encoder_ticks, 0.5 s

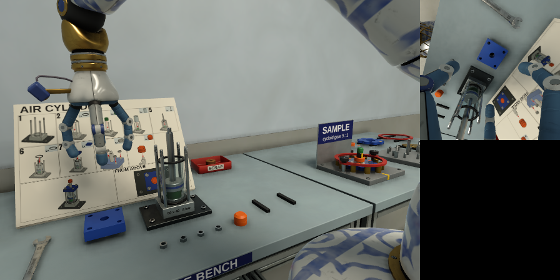R joints -39 37 -12 71 7 73 33, 523 293 1024, 0 0 -100, 100 -9 0, 101, tips 0 -61 147, 50 29 147, -49 28 147. Torso joints 529. Base. Camera 25 334 1126, 85 -49 -20, -51 -86 -4
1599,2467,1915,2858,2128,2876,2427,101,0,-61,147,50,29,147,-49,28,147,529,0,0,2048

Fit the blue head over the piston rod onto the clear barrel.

1598,2543,1933,2928,2142,2727,2427,105,0,-60,146,52,30,146,-52,30,146,529,0,0,2048
